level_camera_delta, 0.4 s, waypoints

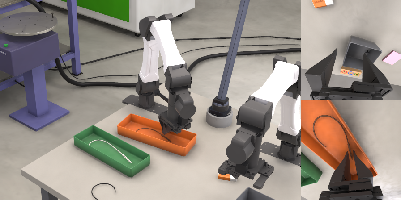R 69 1021 1511, -3 100 4, 79 0 61, 15. L 301 941 1139, -2 100 -2, 83 1 -55, 75. Camera 1055, 1 51 86, 100 -1 0

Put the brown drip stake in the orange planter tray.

R502414497493500498551 L500500500
